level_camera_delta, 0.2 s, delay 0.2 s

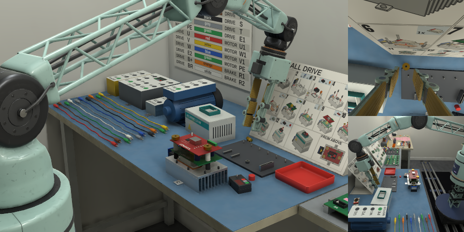R 257 659 1736, -28 95 -13, 47 1 -88, 40. Base. Camera 734, -1 34 94, 100 3 0

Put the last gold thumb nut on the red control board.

R502506502502498499500 B500500500
